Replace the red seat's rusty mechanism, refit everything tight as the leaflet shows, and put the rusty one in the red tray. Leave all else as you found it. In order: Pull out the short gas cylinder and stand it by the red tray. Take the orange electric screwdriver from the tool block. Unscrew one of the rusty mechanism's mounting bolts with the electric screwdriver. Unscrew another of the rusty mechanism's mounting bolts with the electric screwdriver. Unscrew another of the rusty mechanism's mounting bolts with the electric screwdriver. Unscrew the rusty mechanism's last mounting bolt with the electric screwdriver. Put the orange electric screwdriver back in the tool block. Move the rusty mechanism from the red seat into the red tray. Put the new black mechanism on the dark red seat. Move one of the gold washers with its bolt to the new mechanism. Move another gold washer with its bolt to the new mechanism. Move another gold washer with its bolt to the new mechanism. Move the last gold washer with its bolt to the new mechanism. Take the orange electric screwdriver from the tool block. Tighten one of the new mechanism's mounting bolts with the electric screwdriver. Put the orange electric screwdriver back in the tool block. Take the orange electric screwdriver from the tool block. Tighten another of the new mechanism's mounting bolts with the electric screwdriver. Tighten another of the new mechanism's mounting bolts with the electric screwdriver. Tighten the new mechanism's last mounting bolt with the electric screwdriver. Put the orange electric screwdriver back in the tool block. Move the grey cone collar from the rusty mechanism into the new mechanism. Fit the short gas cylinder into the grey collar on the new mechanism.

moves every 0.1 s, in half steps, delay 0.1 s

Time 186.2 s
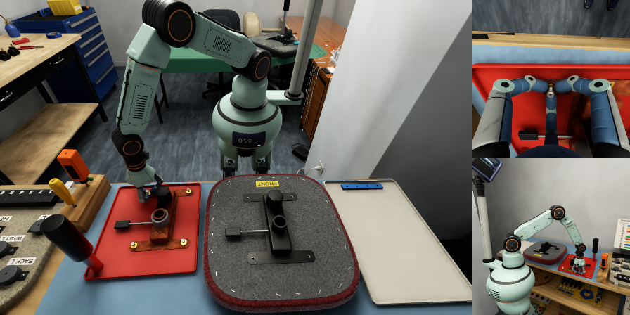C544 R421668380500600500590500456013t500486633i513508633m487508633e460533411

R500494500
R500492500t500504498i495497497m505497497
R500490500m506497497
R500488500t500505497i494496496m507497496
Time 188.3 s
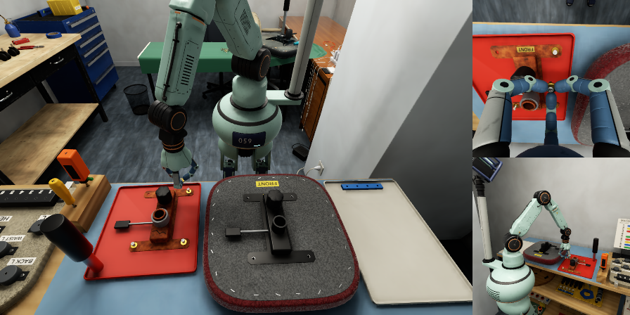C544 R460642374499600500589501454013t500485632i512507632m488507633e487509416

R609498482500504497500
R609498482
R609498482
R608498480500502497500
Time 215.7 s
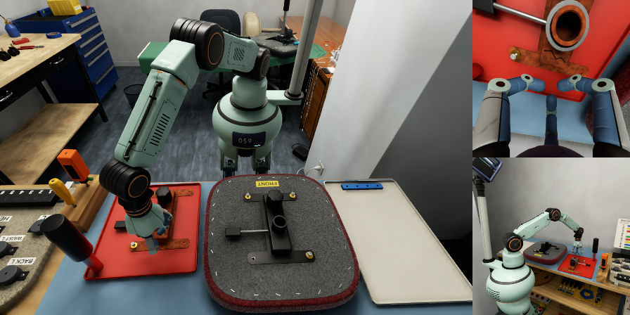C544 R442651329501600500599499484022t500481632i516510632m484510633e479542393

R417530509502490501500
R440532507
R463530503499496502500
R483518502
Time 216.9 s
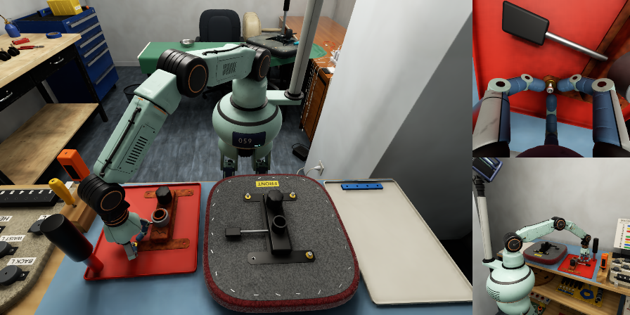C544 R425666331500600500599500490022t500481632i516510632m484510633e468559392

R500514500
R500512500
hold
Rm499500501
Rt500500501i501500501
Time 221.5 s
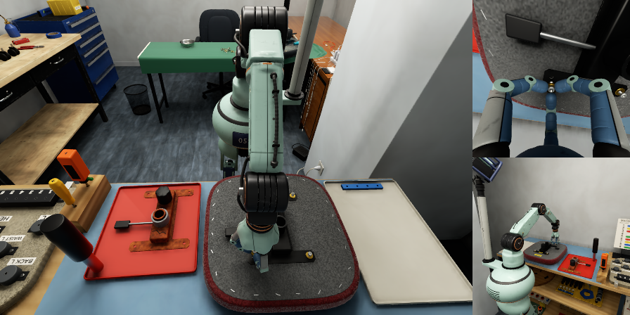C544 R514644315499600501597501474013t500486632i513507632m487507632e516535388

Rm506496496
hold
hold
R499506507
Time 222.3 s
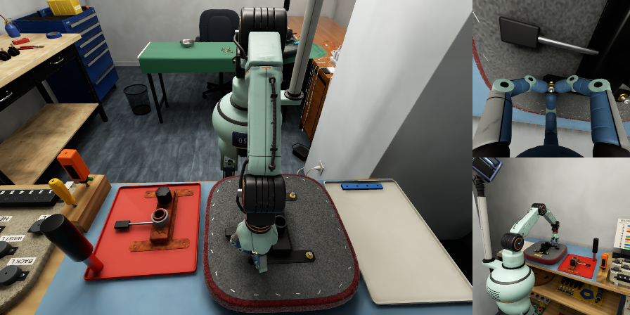C544 R514646316500600500597500474013t500486632i513507632m487507632e516535387

R501508496
R501508496
R501506496
R500506500
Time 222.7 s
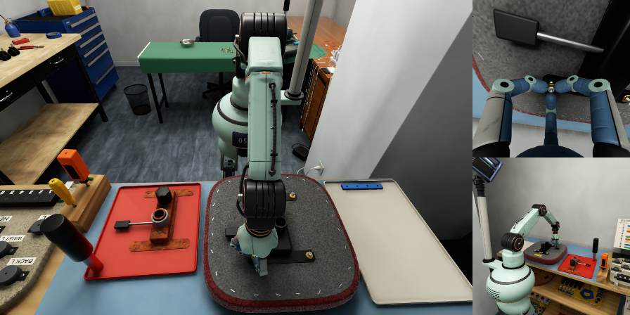C544 R514648314500600500597500474013t500486632i513507632m487507632e516537386

R500506503
hold
hold
Ri495495496
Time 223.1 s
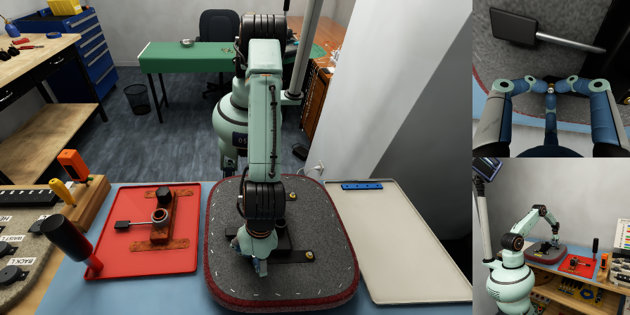C544 R514649315500600500597500474013t500486632i513507632m487507632e516537386

hold
hold
R500504500
R500510500
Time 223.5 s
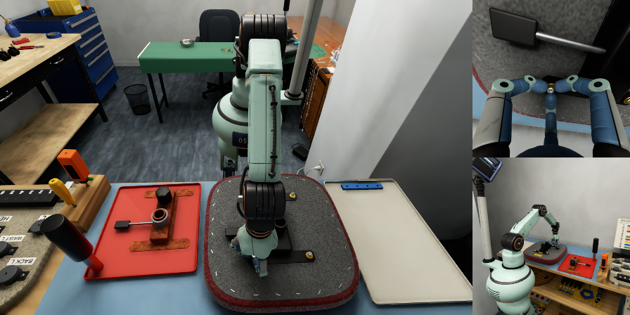C544 R514649315500600500597500474013t500485632i513507632m488506632e516537386

R500512500
R499510502
hold
hold
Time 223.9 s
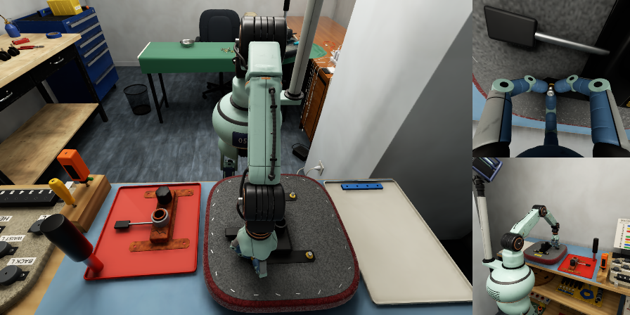C544 R514651315500600500597500474013t500485632i513507632m488507632e516538386

Rt500502499i497498498m503498498
Rt500501500i499500500m501500500
Rt500498500i502501500m498501500
Rt500496500i503502500m497502500
R500504500
Ri502501500
hold
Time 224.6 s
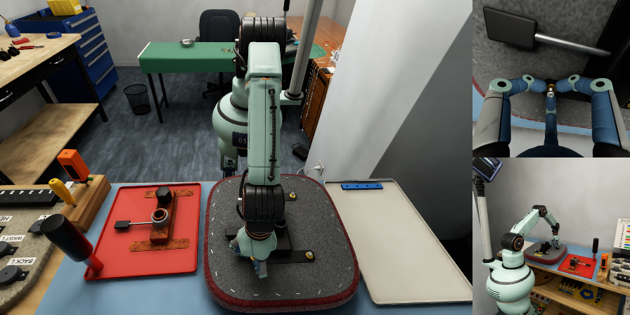C544 R514651315500600500597500474018t500482632i515508632m486508632e516538386

Rm499501500
R500488500
R500464500i501500501m499500501
R500440500i501501501m499500501
R500426500
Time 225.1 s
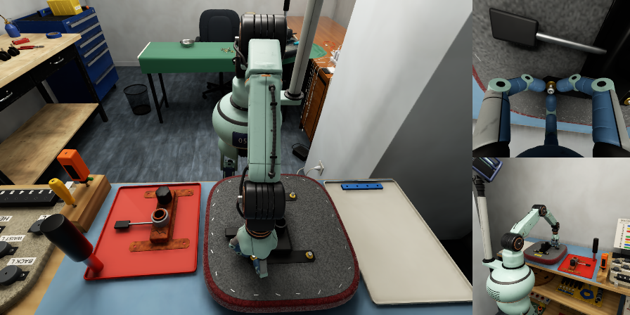C544 R514648315500600500597500474020t500481632i516508632m484509632e516536387

R500426500m500501500
R498432499
R500444500t500500501
R501456498
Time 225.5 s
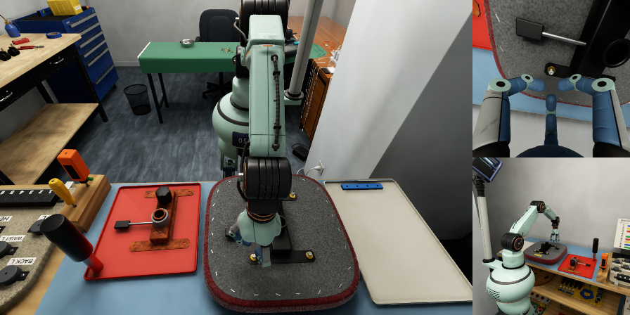C544 R514632315500600500597500474021t500481632i517509632m484509633e516528391

R501474498
hold
R500498500
hold
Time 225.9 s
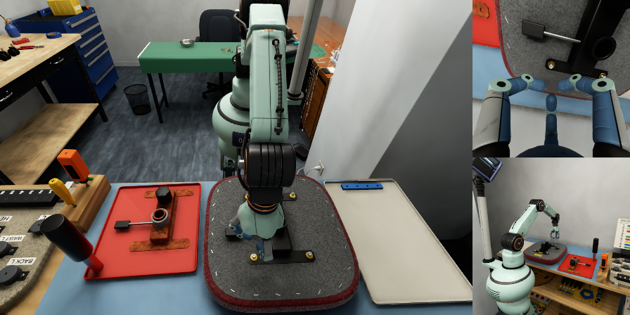C544 R514626315500600500597500474021t500481633i517509632m484510633e516526393

hold
Rt500497502i502502502m497501502
Rt500484511i514508511m486508511
Rt500462516i533519517m466519517
Rt500452512i547527512m453527512
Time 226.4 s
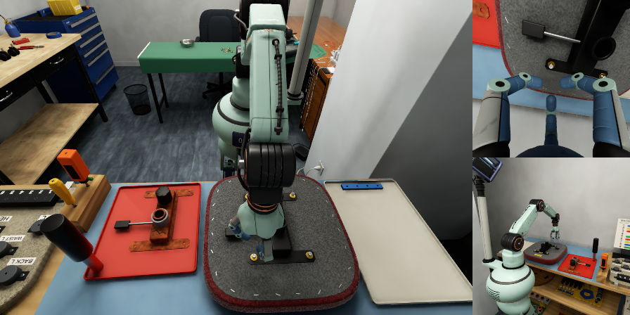C544 R514626315500600500597500474039t500472640i524514640m476514640e516526393

Rt500456503i541524503m459524503
Rt500472498
Rt500486497
hold
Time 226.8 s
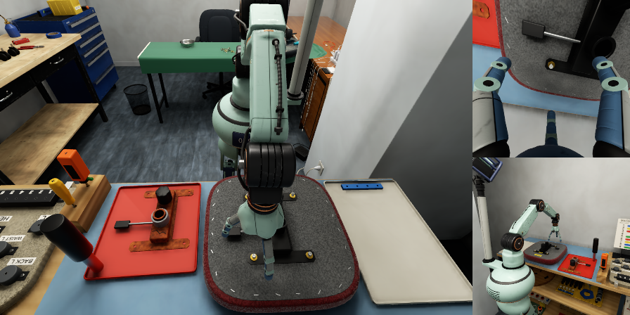C544 R514626315500600500597500474142t500421648i569540647m431540648e516526393

hold
R477494512498506499500t500512500i490494499m510494499
R453486526498512499500t500514500
R432480537497518497500t500512500i491495499m509495499
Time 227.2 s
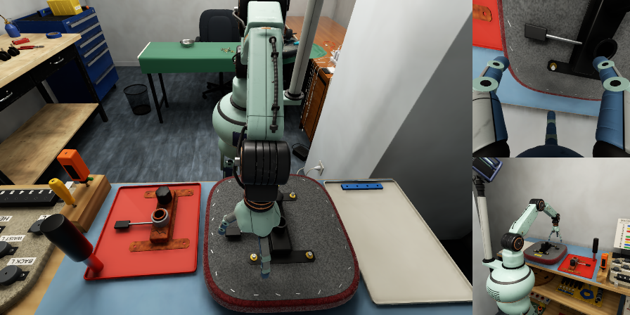C544 R511625316500600499596500471134t500425647i565537647m435538647e515525394

R422478544497520497500t500507500i491495500m509495500
R415474546497522497500t500505500i489494500m510494500
R409472549495524496500t500505500i489494500m510494500
R407472550495524496500t500505500i490494500m510494500
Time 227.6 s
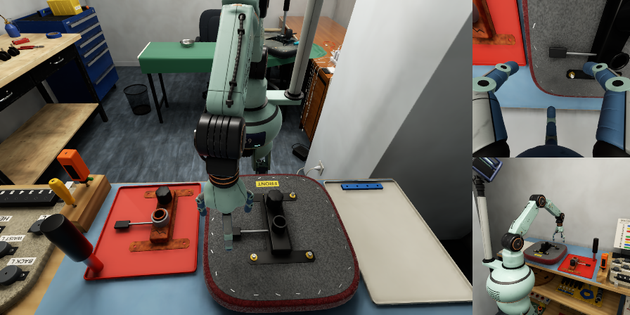C544 R494620326502600496590496457108t500436647i553531647m447531647e507516401

R405472551497526497500t500507500i490494500m510494500
R408472551497526497500t500508500i490494500m510494500
R411474551497524497500t500508500i496497500m504497500
R409474549497524497500t500508500i496497500m504498500
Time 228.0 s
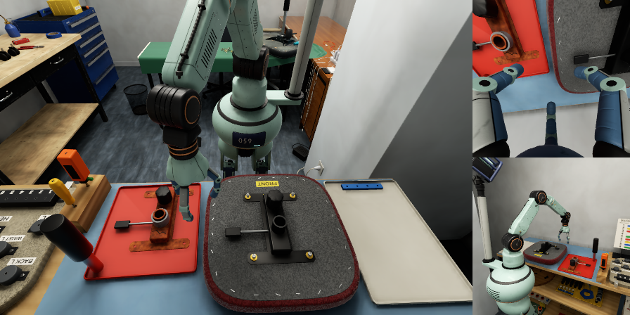C544 R473614337504600492580492440085t500444647i541524647m458524647e499509411

R409474549497524497500t500508500i497498500m504498500
R409472549497524497500t500509500
R408474551497524497500t500505499i490494498m510494498
R409474549497524497500t500504500i499500500m501499500
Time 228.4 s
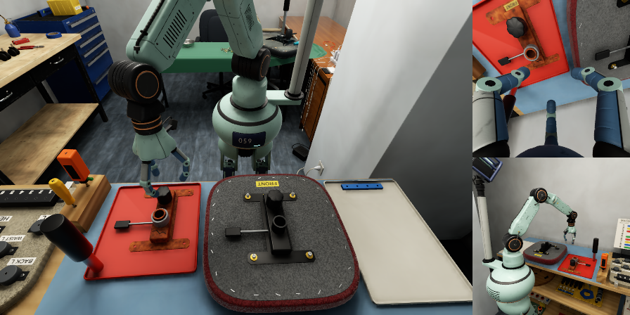C544 R454608348505599488568488427072t500454647i538522647m462522647e492505419

R407472550497524497500
R408474548495524496500t500501500
R408474551495526496500
R408474551497526497500
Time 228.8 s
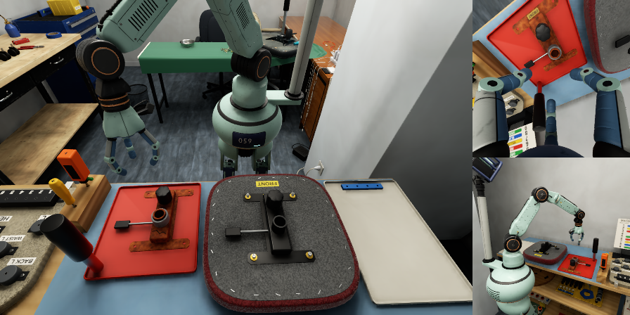C544 R434602359505598483552483417069t500457647i537521646m463521647e485503426

R409474549497524497500
R409474549496524499500
R408472551496524499500
R409474549497524497500
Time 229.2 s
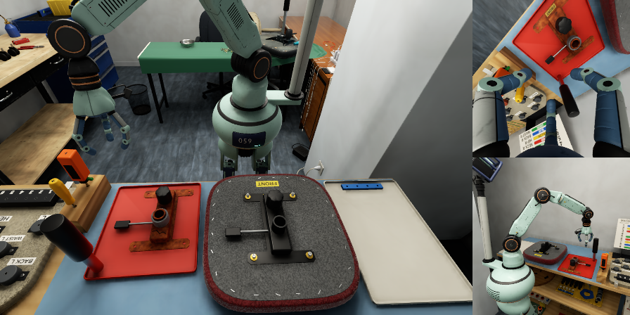C544 R414596370504598479536479409070t500457646i537522647m463521647e477504431

R407474550495524496500
R408474548495524496500
R409474549497526497500
R418476546496524499500
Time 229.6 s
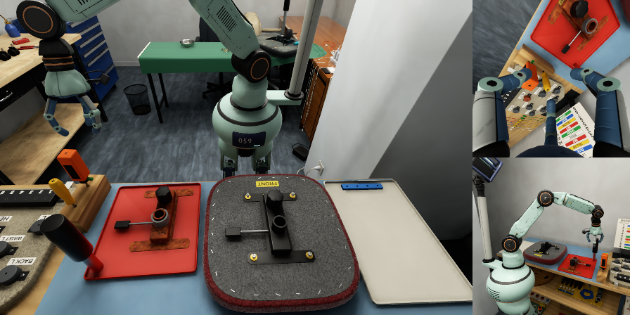C544 R394590381503597476518476405070t500457646i537522647m463521647e468508435

R424478541496520499500
R442484532497516497500
R458490522498512499500
R469492516499508502500
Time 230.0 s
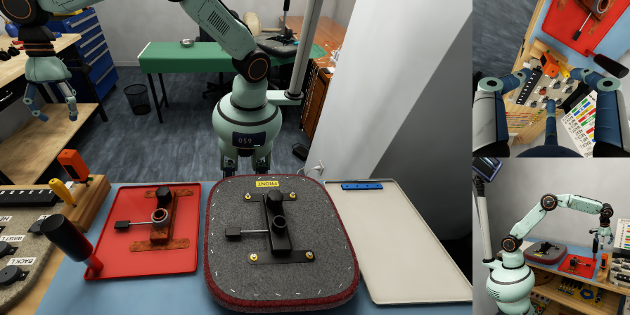C544 R379586389501596473504473404070t500457646i537522647m463521647e458513439

R476492514499506502500
R488496508
hold
hold
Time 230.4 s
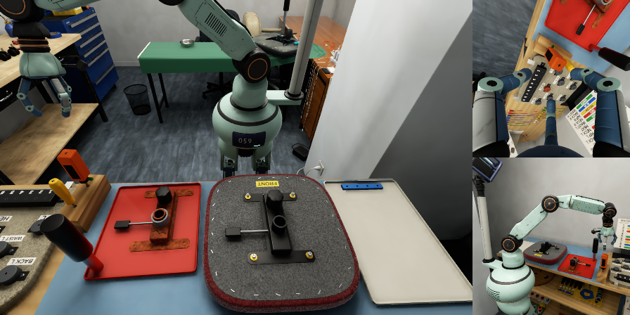C544 R375585391500596472500472404070t500457646i537522647m463521647e455515440

hold
R501528490
R503558481
R503580474
R505586473500500500500
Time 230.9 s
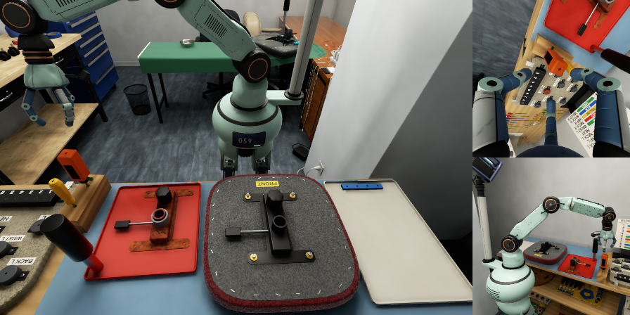C544 R375593389500596472501472404070t500457646i537522647m463521647e455517438

R503588474
R502580476
R502574478500500500500
R501572480
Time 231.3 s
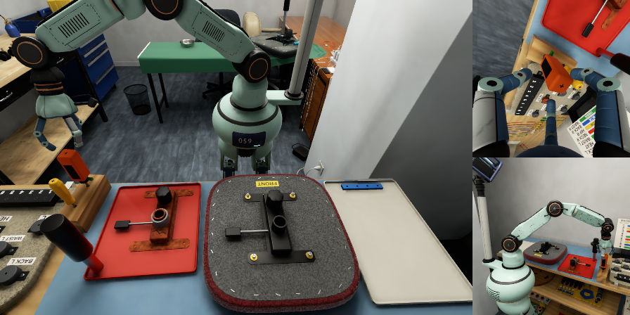C544 R376611383500596473501473404070t500457646i537522647m463521647e451523434

R501570480
R501566480
R500554484
R501542490
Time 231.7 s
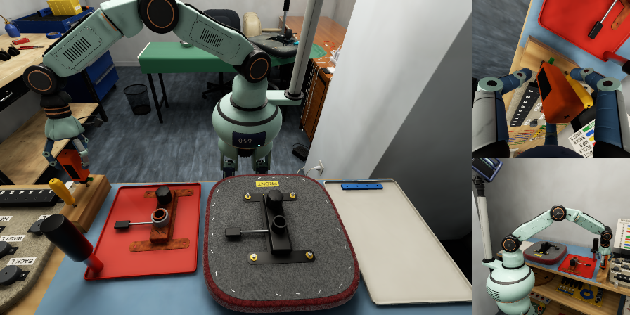C544 R376626379501596473500473404070t500457646i537522647m463521647e448530430

R499520494
R501508498
R501500498
hold
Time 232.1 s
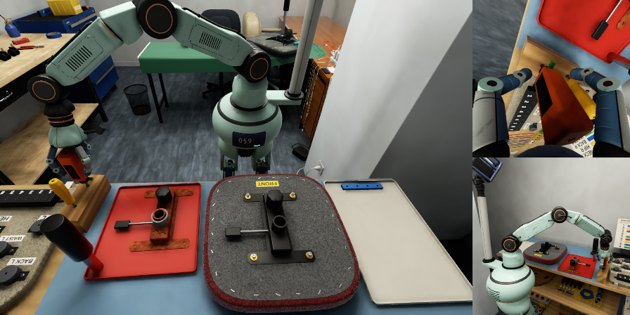C544 R376630378500596473500473404070t500457646i537522647m463521647e446533429

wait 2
Rt500505500i496497500m504498500
hold
Rt500505500i496497500m505498500
Rt500505500i496498500m505498500
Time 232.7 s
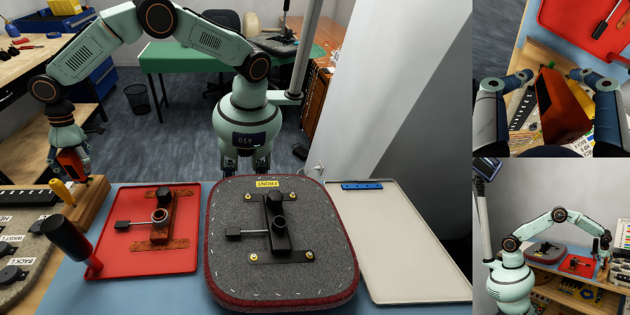C544 R376630377500596473501473404064t500460647i535520647m465520647e447533429

Rt500505500i496498500m505497500
Rt500505500i496498500m500499500
Rt500505500i496498500
Rt500505500i496498500
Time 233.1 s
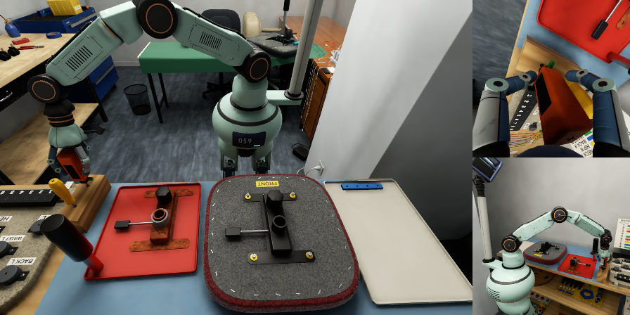C544 R376630377500596473501473404054t500466647i531517647m468518647e447533429

Rt500505500i496498500
Rt500505500i496498500
Rt500505500i496498500
Rt500502500i496498500
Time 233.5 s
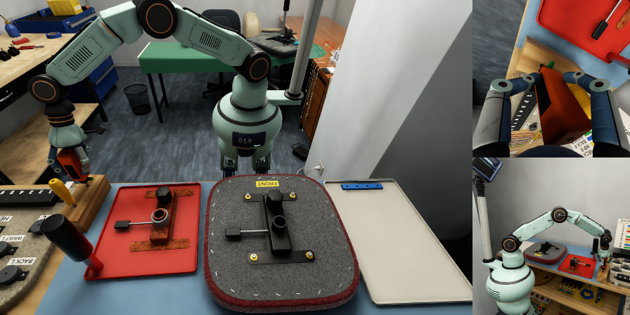C544 R376630377500596473501473404048t500472647i526515647m467518647e447533429

Rt500499500i496498500
Ri496497500
Rt500511496i489493495m513493496
Rt500521491i477487487m526486489
Rt500528486i469482479m535481482
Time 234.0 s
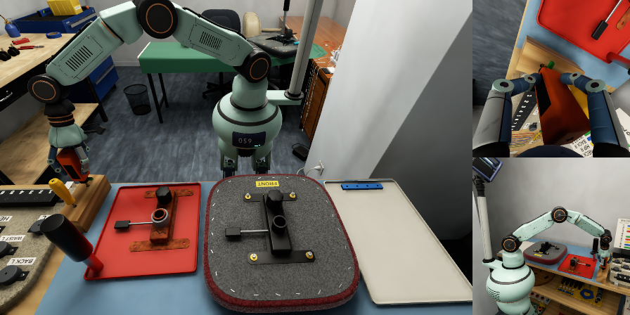C544 R376630377500596473501473404042t500475646i522512646m468517646e447533429

Rt500526487
R500486500
R500464500i469484480
R500444500
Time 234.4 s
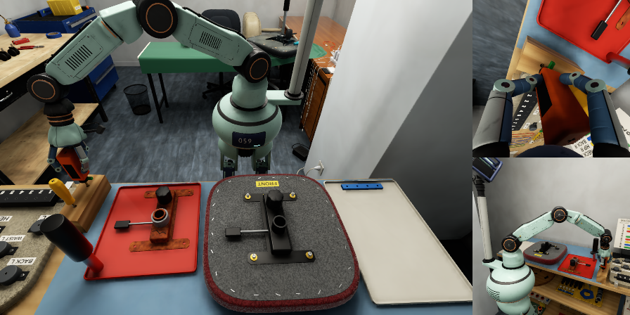C544 R376629378500596473500473404039t500476645i521511646m470517646e447533429

R500434500
R500424500
R500414500
R507426511498514499500
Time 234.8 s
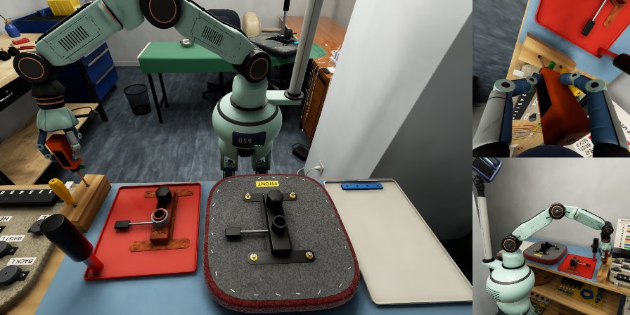C544 R376613378500596473501473404039t500477645i521512646m470517646e450527430

R523458529498536499500
R535484542498550499500
R538492548500556500500
R537498546500556500500
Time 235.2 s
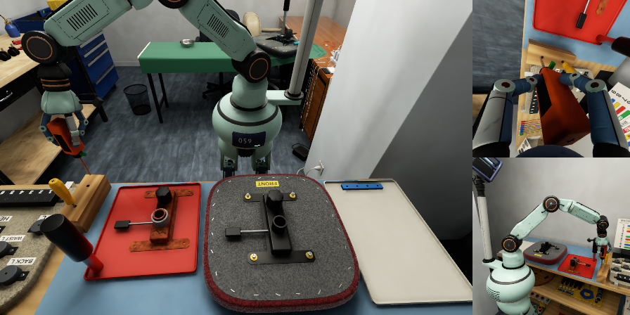C544 R381606384493596473473472408039t500477645i521512646m470517646e457516434

R537502544498554499500
R537510544498554499500
R537518544500556500500
R537526544500556500500
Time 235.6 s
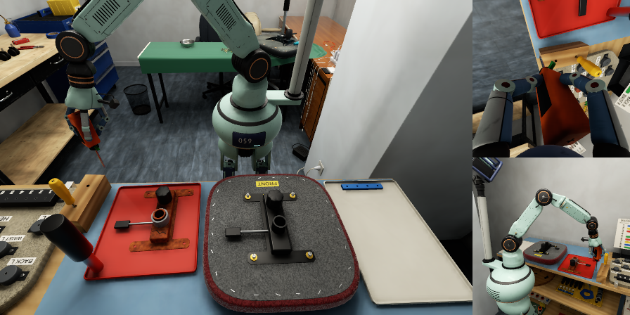C544 R388608394482596477438471427039t500477645i521512646m470517646e468506439

R535530542498554499500t500524488i468485480m533483483
R537534544498554499500
R535534542500554500500
R538542542500556500500
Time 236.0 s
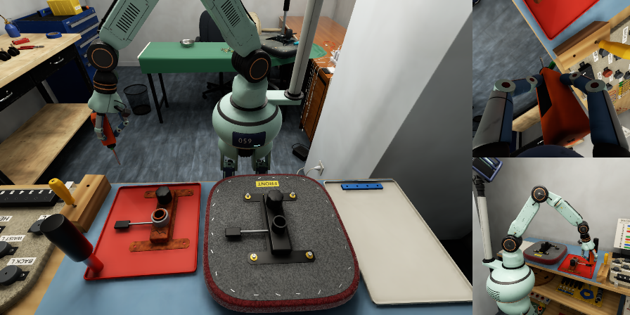C544 R396615404475596485414471459038t500477645i521512646m470517646e474501441

R538550539498556499500
R530568533498548499500
R520586519500532500500
R512596507500516500500
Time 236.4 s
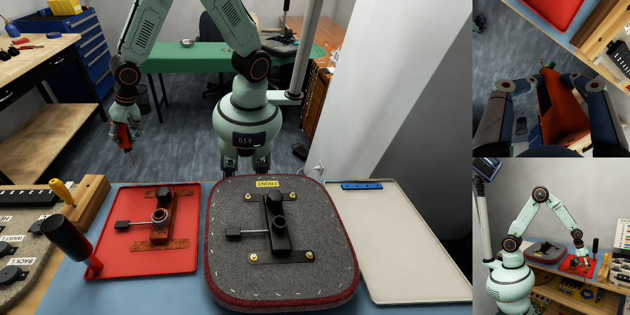C544 R403628412471596495405471494038t500477645i521512646m470517646e474502439

R506600499
R503592497498502499500
R502580494
R502564494500500500500
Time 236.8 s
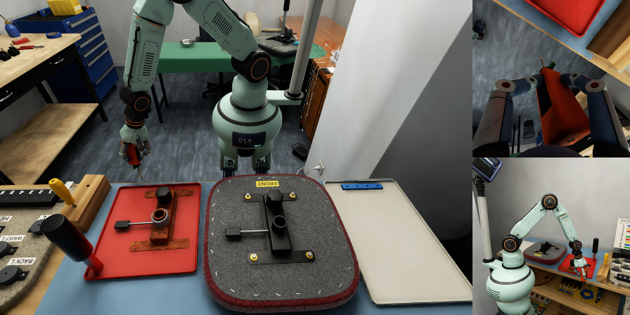C544 R403650412471596497404471499038t500477645i521512646m470517646e463513432

R503548497m534483482
R501528498
R501512498500500500500
hold
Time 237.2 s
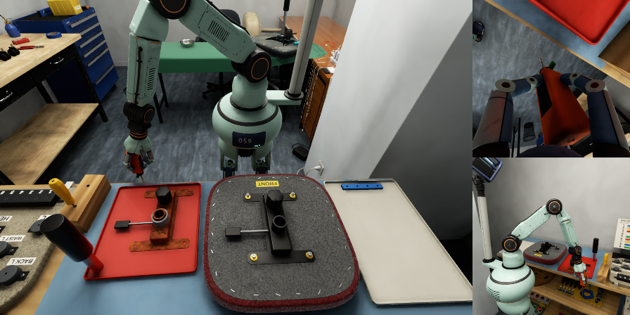C544 R403659411471596497404471498038t500477645i521512646m470517646e457521428

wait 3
Ri468486479m534484482
R500496503
hold
hold
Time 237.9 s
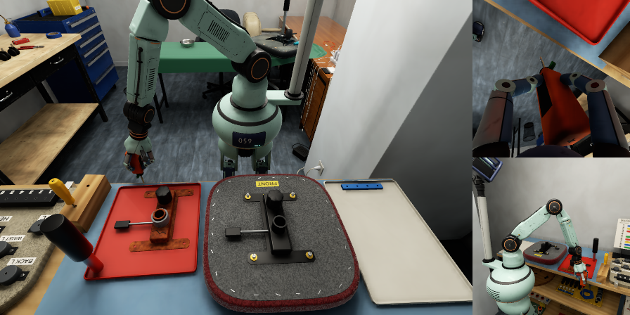C544 R403659411471596497404471498038t500477645i521512646m470518646e457521428

hold
R501498480
R502498463501502498500
R504498464
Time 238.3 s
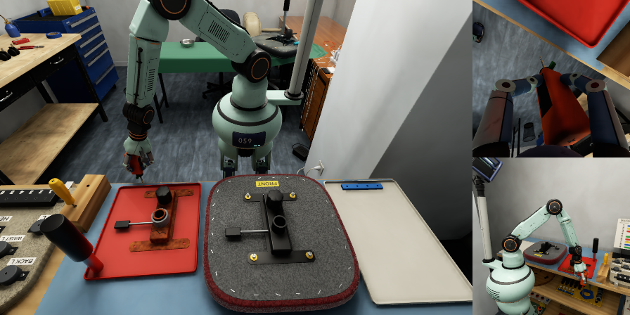C544 R404659408471596497404471498038t500477645i521512646m470518646e457521427

R502498476
R501498483
R501498483
R501498483
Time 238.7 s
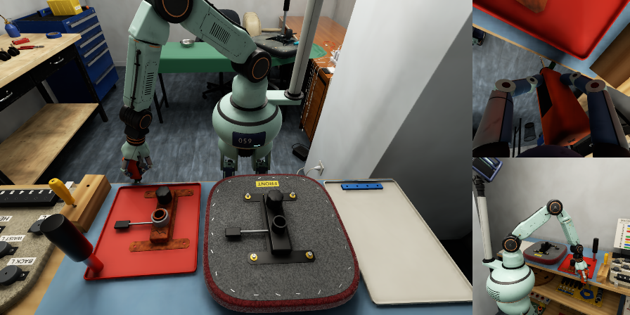C544 R404659403472596498404472499038t500477645i521512646m470518646e458522424

R500498484
R501498490
R500498500t501522489i467486479m535483482
R499498520
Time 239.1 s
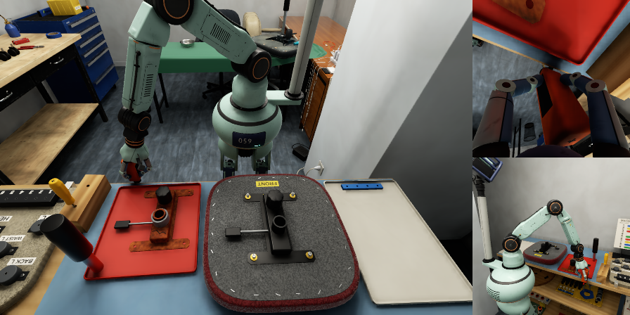C544 R404659400472596498404472499038t500478645i521513646m470518646e459523422

R499498538
R499498541
R502498533
R500498518
